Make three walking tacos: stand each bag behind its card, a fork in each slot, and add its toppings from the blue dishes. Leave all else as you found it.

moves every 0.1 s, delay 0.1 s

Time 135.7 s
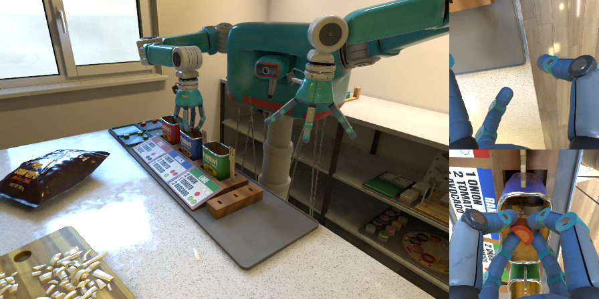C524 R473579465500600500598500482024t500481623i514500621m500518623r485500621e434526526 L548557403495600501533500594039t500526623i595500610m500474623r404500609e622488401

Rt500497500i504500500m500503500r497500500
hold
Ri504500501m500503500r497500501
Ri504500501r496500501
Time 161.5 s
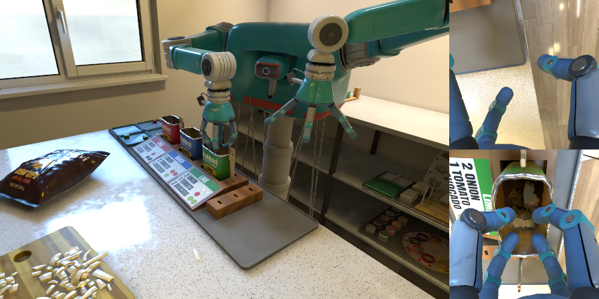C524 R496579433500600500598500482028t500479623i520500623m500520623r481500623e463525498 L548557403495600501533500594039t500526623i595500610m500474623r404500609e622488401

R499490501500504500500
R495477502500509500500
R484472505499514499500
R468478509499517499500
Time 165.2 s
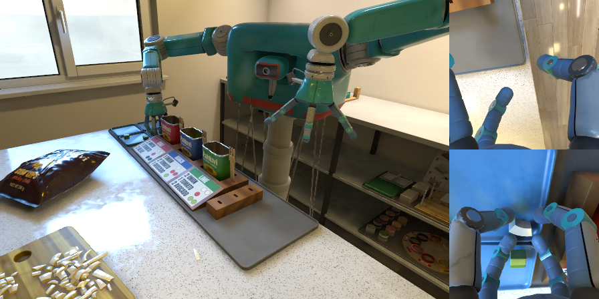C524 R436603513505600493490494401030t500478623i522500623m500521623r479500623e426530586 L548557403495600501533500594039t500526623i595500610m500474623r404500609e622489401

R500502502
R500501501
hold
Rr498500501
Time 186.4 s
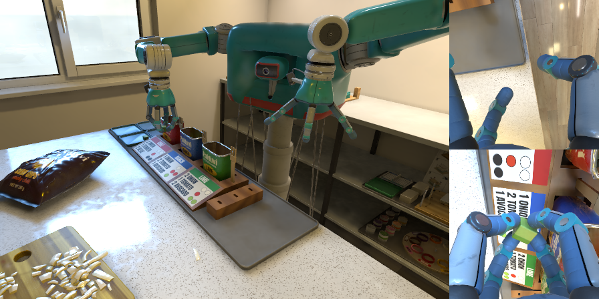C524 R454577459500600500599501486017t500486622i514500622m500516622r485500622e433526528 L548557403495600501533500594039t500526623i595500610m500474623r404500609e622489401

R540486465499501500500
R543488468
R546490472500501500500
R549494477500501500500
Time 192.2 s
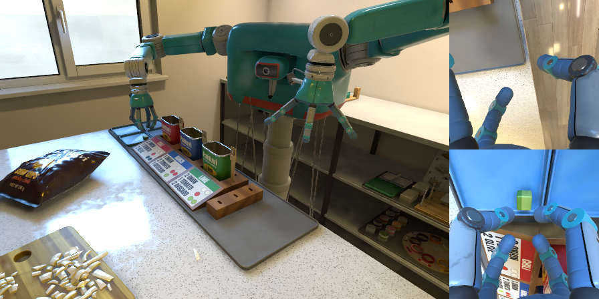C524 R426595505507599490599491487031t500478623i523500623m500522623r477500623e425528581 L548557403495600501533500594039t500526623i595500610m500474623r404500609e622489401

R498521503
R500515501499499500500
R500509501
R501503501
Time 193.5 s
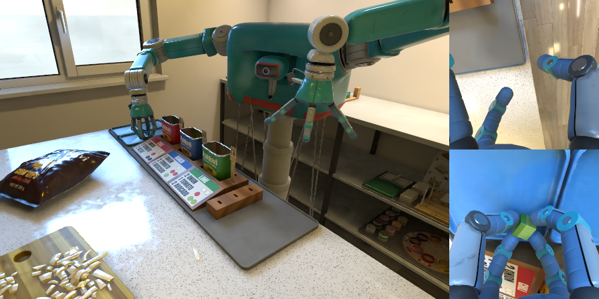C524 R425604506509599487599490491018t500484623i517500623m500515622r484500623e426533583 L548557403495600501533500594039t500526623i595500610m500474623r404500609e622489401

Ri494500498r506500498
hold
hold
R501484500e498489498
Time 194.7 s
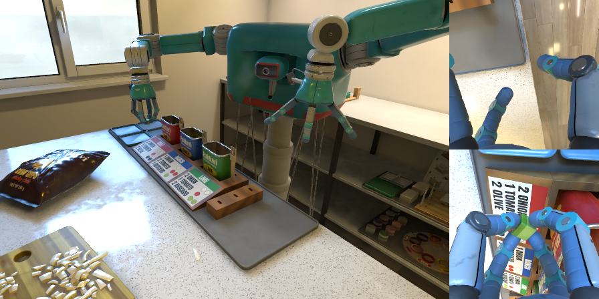C524 R434581487507599491599492489015t500485622i516500622m500514622r486500623e423526564 L548557403495600501533500594039t500526623i595500610m500474623r404500609e622489401

R530492459501501501500
R530493458501501501500
R530493458502501501500
R531493458501501501500
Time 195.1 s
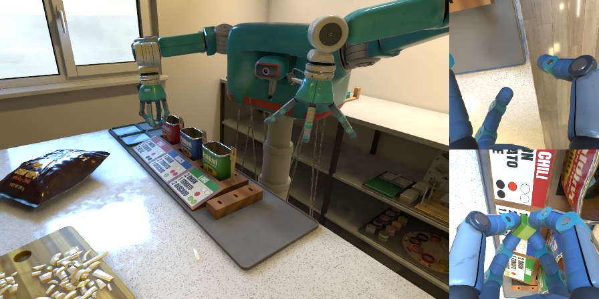C524 R446577469506600493599493487015t500485622i516500622m500514622r486500623e427527543 L548557403495600501533500594039t500526623i595500610m500474623r404500609e622489401

R531493458501501501500
R531493459501501502500e527492453
R532493460501501502500e530491456
R536494463501501501500e533493459
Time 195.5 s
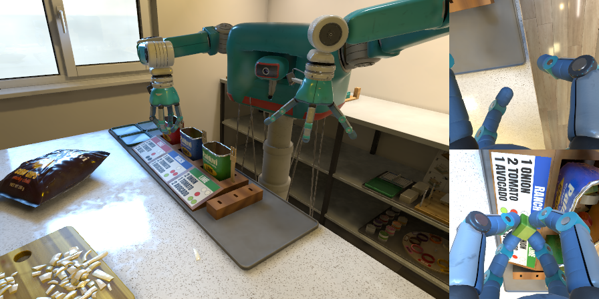C524 R459575450504600495599496485015t500485622i516500622m500514622r486500623e437525522 L548557403495600501533500594039t500526623i595500610m500474623r404500609e622489401

R540495468501501501500
R544495476501501501500
R548497484501501501500
R551500491501502501500
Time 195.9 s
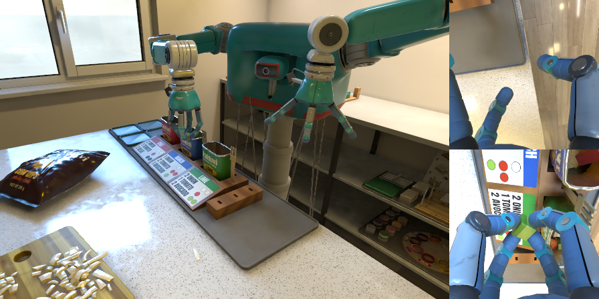C524 R476573435502600498599497484015t500485622i516500622m500514622r486500623e452523505 L548557403495600501533500594039t500526623i595500610m500474623r404500609e622488401

R549503495501501501500
R533512497501501501500
R516518499
R505513501
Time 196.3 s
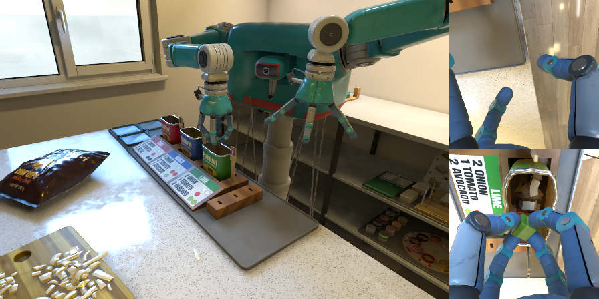C524 R495576432500600500598500482015t500485622i516500622m500514622r486500623e463524497 L548557403495600501533500594039t500526623i595500610m500474623r404500609e622488401

R501504501
hold
hold
Rt500502499i496500498m500496498
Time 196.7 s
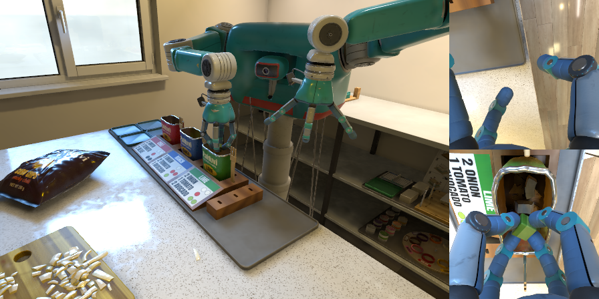C524 R496579432500600500598500482015t500485622i516500622m500514622r486500623e464526497 L548557403495600501533500594039t500526623i595500610m500474623r404500609e622488401

Rt500501500i499500500m500499500r502500500
Rt500499500i501500500m500501500r499500500
Rt500498500i502500500m500502500r498500500
Rt500497500i503500500m500503500r497500500
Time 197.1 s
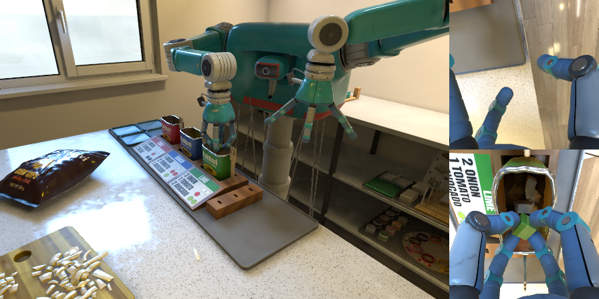C524 R496579432500600500598500482018t500484623i517500623m500515623r485500623e464526497 L548557403495600501533500594039t500526623i595500610m500474623r404500609e622488401

hold
Rm500503500r497500500
Rt500499500m500503500r497500500
R501496501t500498500i501500500 Lt500503500m500497500
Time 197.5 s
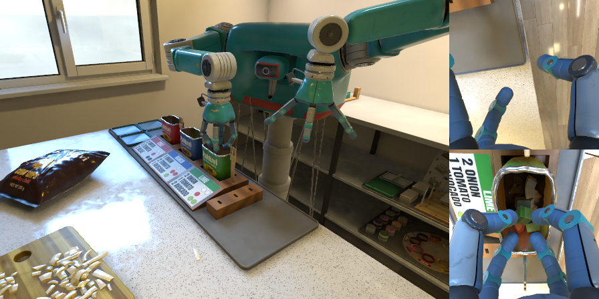C524 R496579432500600500598500482023t500482623i519500623m500518623r482500623e464526497 L548557403495600501533500594039t500526623i595500610m500474623r404500609e622488401

R501484501
R501472501t500497500i503500500m500503500r497500500 Lt500504500m500496500
R501467500 Lt500504500m500496500
R500467502t500495500i505500500m500505500r495500500 Lt500504500m500496500
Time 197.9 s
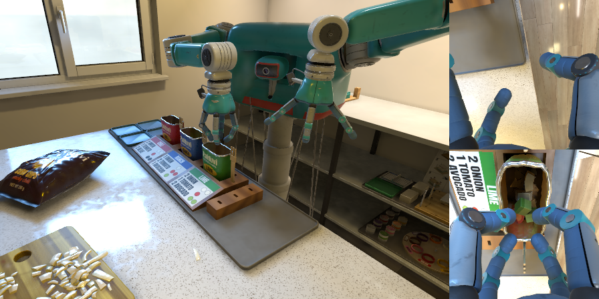C524 R497572432500600500598500482028t500479623i521500623m500520623r479500623e464523497 L548557403495600501533500594046t500530623i595500610m500470623r404500609e622488401

R496469506e494481502 Lt500504500m500496500
R491473510t500496500i505500500m500505500r496500500 Lt500504500m500496500
R487479516501499500500t500497500m500504500r496500500 Lt500504500m500495500
R484484520t500496500i505500500m500505500r495500500 Lt500504500
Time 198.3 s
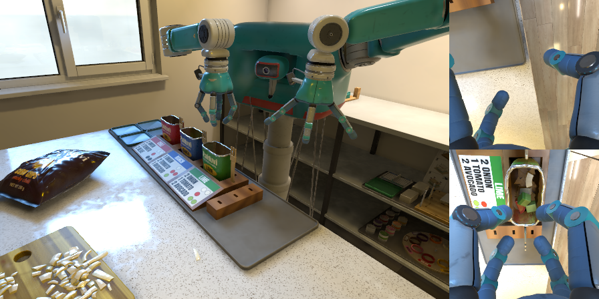C524 R494559435500600500598500482037t500475623i525500623m500525623r475500623e461516498 L548557403495600501533500594055t500535623i595500610m500466623r404500609e622488401

R482489523t500496500 Lt500504500m500495500
R482492524t500496500i505500500m500505500r496500500 Lt500504500m500496500
R481493524t500496500i504500500m500504500r496500500 Lt500505500m500495500
R481493523t500496500i505500500m500505500r495500500 Lm500496500
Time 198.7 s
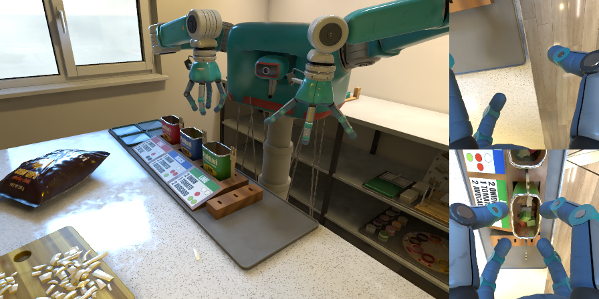C524 R486555445501600500598499483047t500470623i530500623m500530623r470500623e451515505 L548557403495600501533500594065t500539623i595500610m500461623r404500609e622488401

R482494522500500501500t500496500e480491520 Lt500505500m500495500
R485495520r497500500e482485520 Lm500496500
R491496513
hold
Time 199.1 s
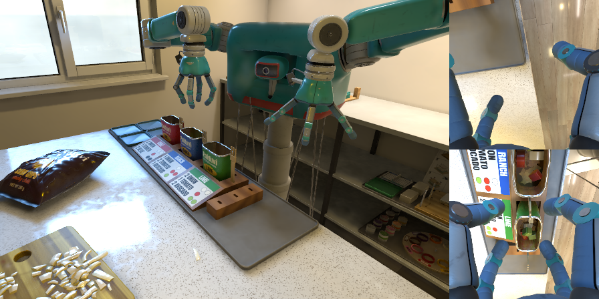C524 R479553453500600500598500482055t500466623i534500623m500534623r466500623e442511514 L548557403496600501533500594075t500545623i595500610m500456623r404500609e622488401

Rm500501500
hold
hold
hold
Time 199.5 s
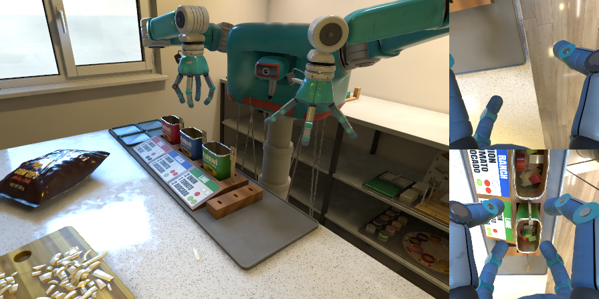C524 R478553454500600500598500482056t500465623i534500623m500534623r465500623e442511515 L548557403495600501533500594076t500545623i595500610m500456623r404500609e622489401

hold
hold
hold
hold
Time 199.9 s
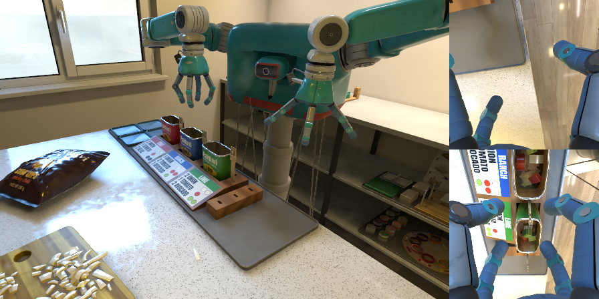C524 R478553454500600500598500483056t500465623i534500623m500535623r465500623e442511515 L548557403495600501533500594076t500545623i595500610m500455623r404500609e622489401

hold
hold
hold
hold
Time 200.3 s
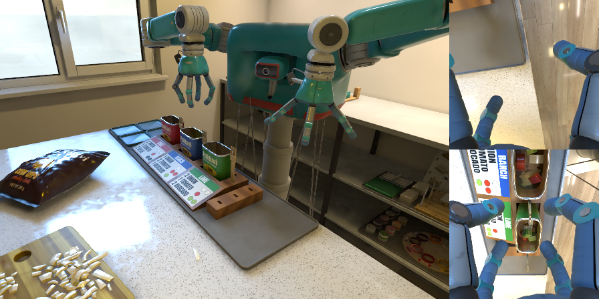C524 R478553454500600500598500483056t500465623i534500623m500535623r465500623e442511515 L548557403495600501533500594076t500545623i595500610m500455623r404500609e622489401

done
